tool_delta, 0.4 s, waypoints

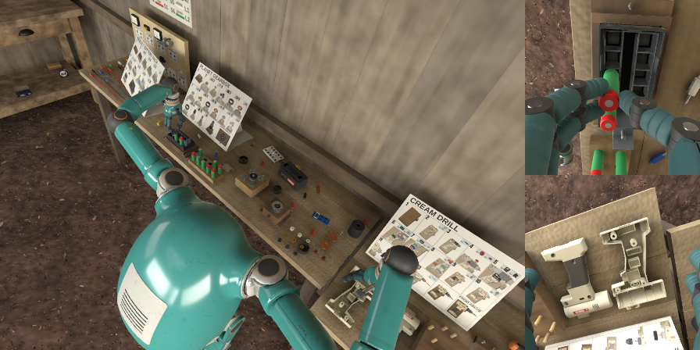R 399 852 338, 0 100 0, -52 0 86, 126, tips 0 -75 146, 12 74 147, -12 74 147. L -316 975 1174, 2 100 -5, 69 2 72, 8, tips 0 13 146, 12 -11 146, -12 -13 147. Base. Camera 1075, 8 73 68, 99 -11 0

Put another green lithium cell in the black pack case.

Rt500500500 L500500503500500500492t500491496i500506497m500509497 B500500500
